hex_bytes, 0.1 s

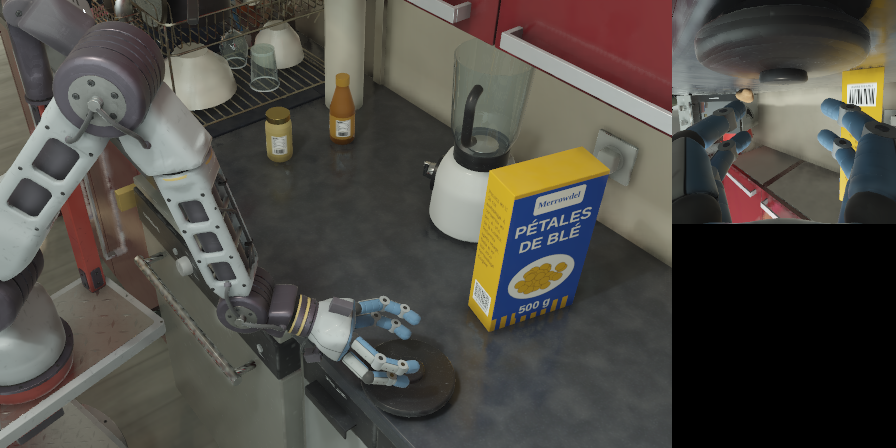R 107 885 770, 94 33 -9, 10 0 100, 75, tips 18 -46 147, 18 45 147, -18 45 147, -18 -45 147. Base. Camera 1877, 0 64 77, 100 0 0

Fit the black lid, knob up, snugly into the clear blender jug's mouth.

83A7FB83080080080074D8008268008007D18008007D180080082F800800800800
